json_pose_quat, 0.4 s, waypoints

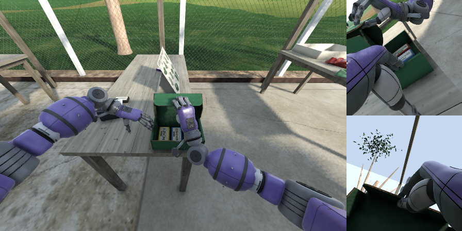R 574 -9 993, 94 35 -2, 1 2 100, 0, tips 15 41 124, 22 53 125, 5 55 124, -13 55 121. L 542 161 859, 0 -20 -98, 2 98 -20, 96, tips 15 12 123, 21 -105 125, 4 -106 125, -12 -106 122. Base. Head 0 43. Camera 176 0 1291, 73 0 -68, 0 -100 0
{"right": {"position": [0.574, -0.009, 0.993], "rotation": [0.401, 0.404, 0.589, 0.574], "gripper": 0.000, "thumb": [0.015, 0.041, 0.124], "index": [0.022, 0.053, 0.125], "middle": [0.005, 0.055, 0.124], "ring": [-0.013, 0.055, 0.121]}, "left": {"position": [0.542, 0.161, 0.859], "rotation": [0.002, 0.009, 0.995, -0.101], "gripper": 0.096, "thumb": [0.015, 0.012, 0.123], "index": [0.021, -0.105, 0.125], "middle": [0.004, -0.106, 0.125], "ring": [-0.012, -0.106, 0.122]}, "base": [0.000, 0.000, 0.000], "head": [-0.001, 0.752]}

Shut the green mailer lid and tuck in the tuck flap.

{"right": {"position": [0.524, -0.008, 0.978], "rotation": [0.386, 0.413, 0.602, 0.564], "thumb": [0.019, 0.070, 0.109], "index": [0.020, 0.035, 0.117], "middle": [0.005, 0.045, 0.120], "ring": [-0.012, 0.050, 0.119]}, "left": {"position": [0.542, 0.163, 0.851], "rotation": [-0.002, 0.008, 0.996, -0.086], "gripper": 0.087, "index": [0.021, -0.106, 0.124], "middle": [0.004, -0.097, 0.127]}}
